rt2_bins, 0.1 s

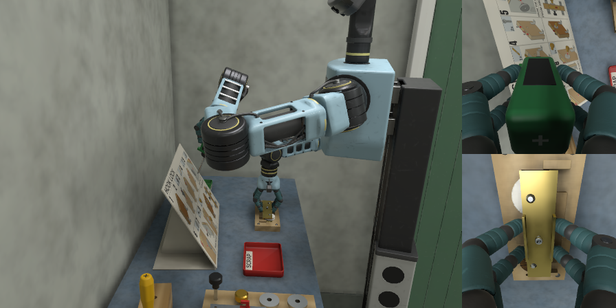R 316 -165 46, 1 -1 -100, 97 26 1, 29, tips 18 -22 131, 19 23 131, -19 23 131, -19 -23 131. L 452 59 360, 41 -28 -87, -91 -2 -42, 35, tips 19 26 130, 19 -26 130, -19 -25 130, -19 25 130. Base. Camera 47 1083 706, 30 -89 -33, -95 -32 1

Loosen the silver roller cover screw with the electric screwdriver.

0 128 128 128 128 128 128 179 128 126 128 128 130 128 128 130 128 128 126 128 128 128 128 128 128 128 209 128 128 128 128 128 128 128 128 128 128 128 128 128 128 128
